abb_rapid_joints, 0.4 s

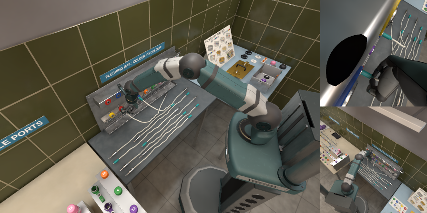R joints 7 59 73 39 123, 718 -62 151, 50 44 -74, -43 -62 -66, 0, tips 18 36 106, 19 58 107, 7 42 70. Torso joints 790. Base. Camera 335 516 983, 18 -63 -75, -96 -28 1
MoveAbsJ [7.1,59.5,73.3,39.2,123.3], vmax, fine, tool0;
g_MoveTo 0.0;
Set_thumb [17.8,35.7,106.1];
Set_index [18.6,57.9,107.1];
Set_middle [6.8,42.4,69.9];
Set_torso [789.9];
Set_base [0.0,0.0,0.0];

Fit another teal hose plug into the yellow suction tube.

MoveAbsJ [7.3,59.2,73.8,38.9,123.2], vmax, fine, tool0;
g_MoveTo 7.2;
Set_thumb [17.7,30.7,106.1];
Set_index [17.9,63.7,107.8];
Set_middle [5.8,43.1,73.9];
